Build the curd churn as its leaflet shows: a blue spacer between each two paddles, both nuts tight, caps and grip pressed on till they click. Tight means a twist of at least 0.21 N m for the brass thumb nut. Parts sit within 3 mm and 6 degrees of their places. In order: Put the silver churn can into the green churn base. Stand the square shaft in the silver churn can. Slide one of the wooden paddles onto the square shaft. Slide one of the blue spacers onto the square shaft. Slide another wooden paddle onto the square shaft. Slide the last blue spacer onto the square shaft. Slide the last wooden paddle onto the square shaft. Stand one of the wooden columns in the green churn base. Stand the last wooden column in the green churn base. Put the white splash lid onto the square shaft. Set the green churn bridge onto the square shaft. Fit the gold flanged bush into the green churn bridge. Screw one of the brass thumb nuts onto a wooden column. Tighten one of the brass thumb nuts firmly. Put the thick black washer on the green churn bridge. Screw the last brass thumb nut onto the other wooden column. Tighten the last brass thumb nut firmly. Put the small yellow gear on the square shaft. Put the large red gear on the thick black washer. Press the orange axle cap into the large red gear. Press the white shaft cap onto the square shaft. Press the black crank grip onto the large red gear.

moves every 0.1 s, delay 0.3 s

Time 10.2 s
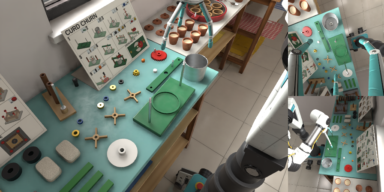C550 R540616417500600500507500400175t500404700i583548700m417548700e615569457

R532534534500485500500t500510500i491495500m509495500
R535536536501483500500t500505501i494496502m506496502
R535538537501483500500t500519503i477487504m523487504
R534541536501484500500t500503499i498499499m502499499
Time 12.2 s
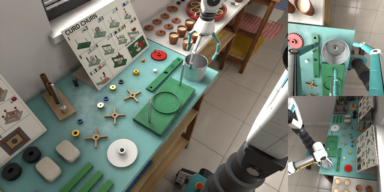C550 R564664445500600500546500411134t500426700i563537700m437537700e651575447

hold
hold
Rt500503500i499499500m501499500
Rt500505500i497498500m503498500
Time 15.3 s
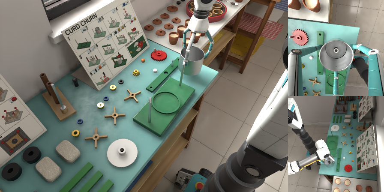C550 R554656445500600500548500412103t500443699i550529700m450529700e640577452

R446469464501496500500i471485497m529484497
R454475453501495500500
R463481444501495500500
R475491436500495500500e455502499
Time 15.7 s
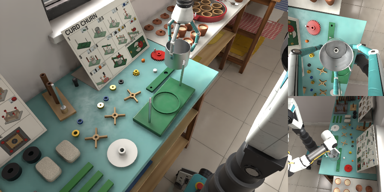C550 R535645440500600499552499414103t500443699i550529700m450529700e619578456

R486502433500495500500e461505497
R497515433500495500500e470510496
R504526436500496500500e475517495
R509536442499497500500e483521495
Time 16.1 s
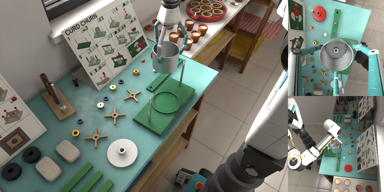C550 R524640425500600500556500417103t500443699i550530700m450530700e606578457

R510542450499497500500
R509541464
R506536477
R504524488
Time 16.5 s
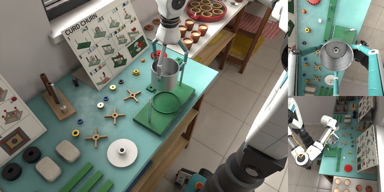C550 R524649403500600501560500420103t500443699i550530700m450530700e594584455

hold
hold
hold
hold
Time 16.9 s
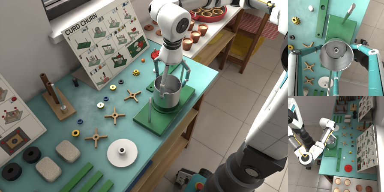C550 R526660396500600500561500421103t500443699i550530700m450530700e593590453

Ri471485497m530484497
R500500499
R501502498
R501503498
R501504498
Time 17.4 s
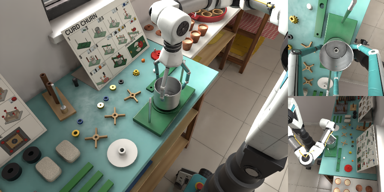C550 R526660396500600500561500421103t500443699i550530699m450530700e593590453

R501504498
R501505499
R501505499
R500505499
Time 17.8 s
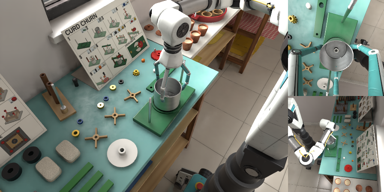C550 R526662396500600500561500421103t500443699i550530699m450530700e593591453

R500505498
R500506498
R500498499i470486497
R501498498
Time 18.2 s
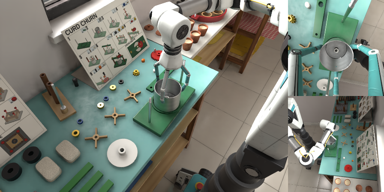C550 R526664396500600500561500421103t500443699i550530699m450530699e593591453

R501498498
Ri470486497m529485497
hold
hold
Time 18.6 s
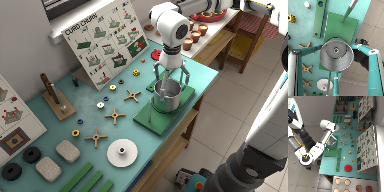C550 R526664396501600499561499421103t500443699i550530699m450530699e593591453

R501498498
R501493498
R501488498
R500488498
hold
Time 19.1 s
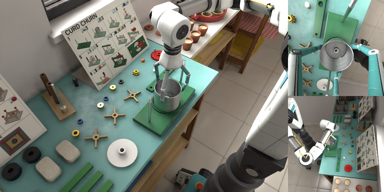C550 R526663396500600500561499421103t500443699i550530699m450530700e593591453

hold
R500497499
hold
hold
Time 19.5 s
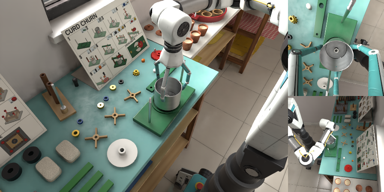C550 R526661396500600500561500421103t500444699i550530699m449530700e593590453

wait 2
R500500499
R501503499
R501505499
R501506499
R500506499
R500506499
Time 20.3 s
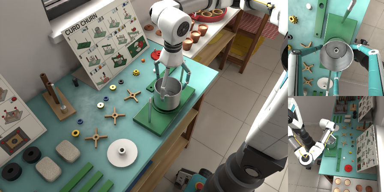C550 R526661396500600500561500421103t500444699i550530699m449530700e594591453

R500506498
R500505498
R500505498
R501498498i470487497m530486497
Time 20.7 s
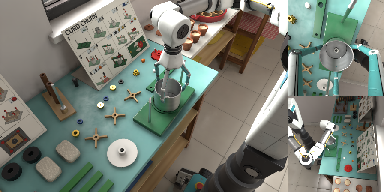C550 R526663396500600500561500421103t500444699i550530699m449530699e594591453

R501497498
hold
hold
hold
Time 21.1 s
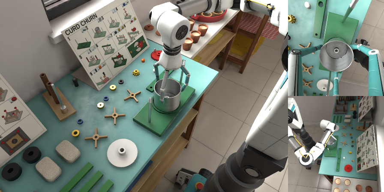C550 R526664396501600500561499421103t500444699i550530699m450530699e594592453

hold
hold
R500498499
hold
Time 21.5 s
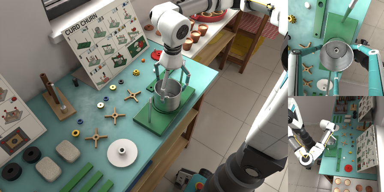C550 R526663396500600500561500421103t500444699i550531699m449531700e594591453

R499500499
R499503499
R500505499
R500505498
R501505498
R500498499
hold
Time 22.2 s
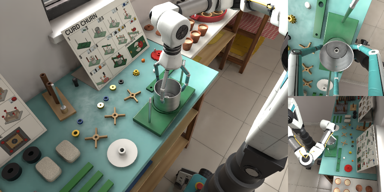C550 R526664396500600500561499421103t500444699i550531699m450531699e594592453

R501498498
hold
hold
hold
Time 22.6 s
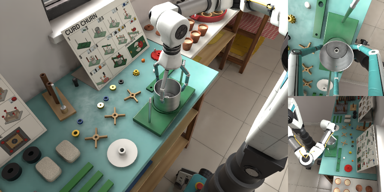C550 R526664396501600499561499421103t500444699i550531699m450531700e594592453

hold
R500498499
hold
R500500499
R500502499
R500504499
R500505499
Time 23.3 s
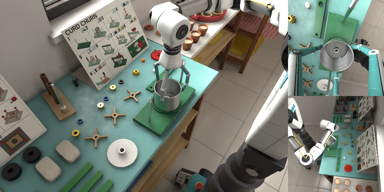C550 R526664396500600500561499421103t500444699i550531699m449531700e594592453

hold
R500498499500500500500
hold
Rt499519499i471485497m530487497
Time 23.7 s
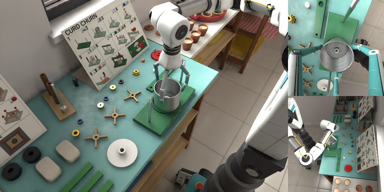C550 R526664396501600499561499421103t500444699i550531699m449531699e594592453

hold
hold
hold
hold
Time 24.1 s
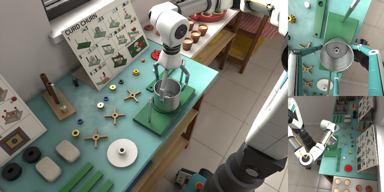C550 R526664396501600499561499421103t500444699i550531699m450531699e594592453

R501498498501500500500
R501497497
R501498496
R501501496
R501503497t499519498i471486497m531485496
R501505497
R501505497
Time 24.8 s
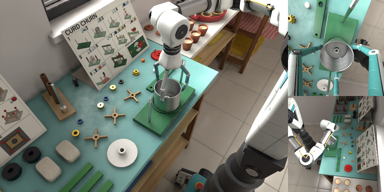C550 R526664396501600500561499421103t500444699i550531699m450531700e593592453

R500498498t499519499i470487497m529486497
hold
hold
hold
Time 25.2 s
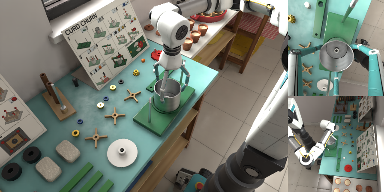C550 R526664396501600500561499421103t500443699i551530699m450531699e593592453

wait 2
R501499498
R501498498
R502497499
R502498499
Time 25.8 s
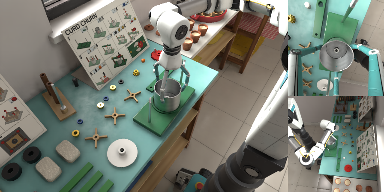C550 R526664396501600500561499421103t500444699i551530699m450531699e593592453

R502501499
R501503499
R501505499
R501505499
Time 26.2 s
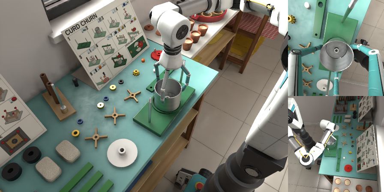C550 R527664396501600500561499421103t500444699i550531699m450531699e594592453

R501505499
R500498499
hold
hold
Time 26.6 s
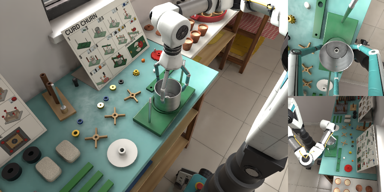C550 R526664396501600500561499421103t500444699i550531699m450531699e594592453

hold
hold
hold
R501499498
R502498497
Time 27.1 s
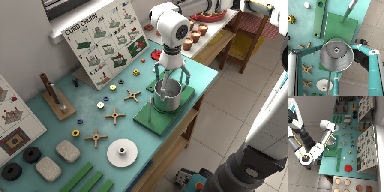C550 R526664396501600500561499421103t500444699i550531699m450531699e594592453

hold
R502500497
R501502497
R501504497
R501505497t499519499i470487497m531485497
R501505497
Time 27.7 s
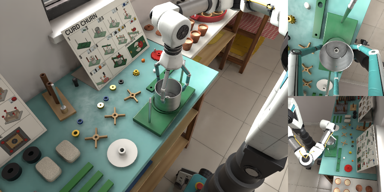C550 R527664396501600500561499421103t500444699i550531699m450531699e594592453

R500498498
R501498498
Rt499519499m530486497
hold
hold
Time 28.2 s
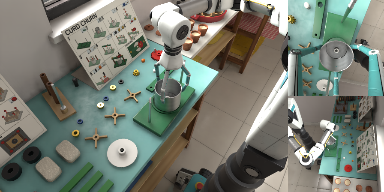C550 R527664396501600500561499421103t500443699i550531699m450530699e594592453

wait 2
R500498498
hold
R499500498
R499502499
R500504499
R500505498
R500505498
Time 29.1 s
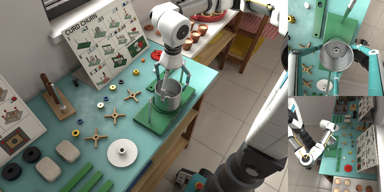C550 R527664396501600500561499421103t500444699i550531699m450531699e594592453

R500498499
hold
hold
hold
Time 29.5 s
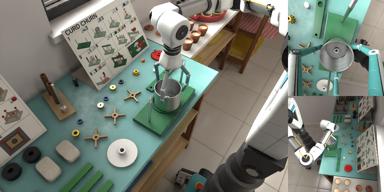C550 R526664396501600500561499421103t500444699i550531699m450531699e593592453

hold
hold
R500499498
R500498497
R499498496
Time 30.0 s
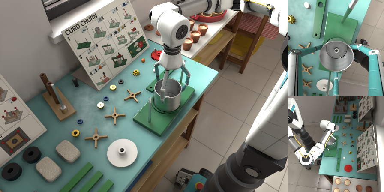C550 R527664396501600500561499421103t500444699i550531699m450531699e594592453

R499499496
R499501496
R499504497t499519499i470487497m531485496
R500506497
hold
R500498498
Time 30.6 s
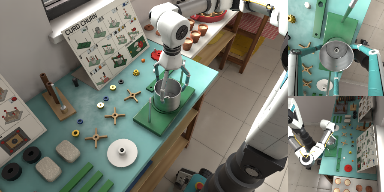C550 R526664396501600500561499421103t500443699i550530699m450531699e593592453

hold
Rt499519499m529485497
hold
hold
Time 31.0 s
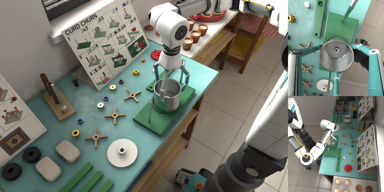C550 R526664396501600500561499421103t500443699i551530699m451531699e593593453

hold
R501499497
R502498497
R502497498
R502499499
R502501499t499519499i469489497m528485497
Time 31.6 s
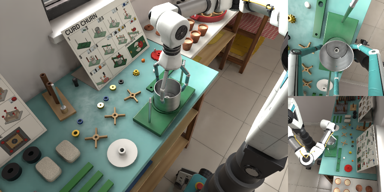C550 R526664396501600500561499421103t500443699i551530699m451531699e593593453

R502503499
R502505499
hold
hold
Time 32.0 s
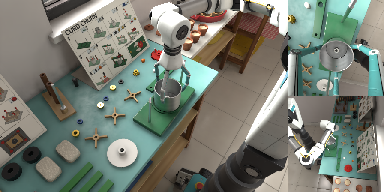C550 R527664396501600500561500421103t500443699i550531699m450530699e593592453

R501498498
hold
Rt499519499i471487497m530486497
hold
hold
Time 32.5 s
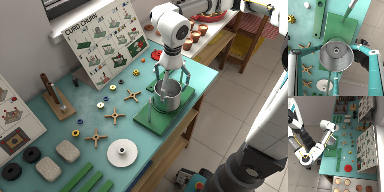C550 R527664396501600500561499421103t500443699i549531699m449530699e594592453

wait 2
R499497498
R498498498
R498500498
R498502499
R499504499
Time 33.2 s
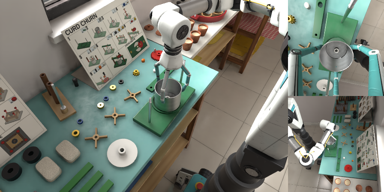C550 R527664396501600500561499421103t500444699i550531699m449531699e594592453

R499505498t499519499i471486497m531486496
Rt499519499m530486497
R500498499t499519499m531485497
Rt499519499
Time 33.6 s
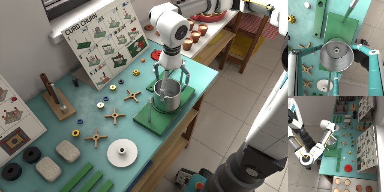C550 R526664396501600500561499421103t500444699i550531699m450531699e593593453

hold
Rt499518499m529486497
R500499498
hold
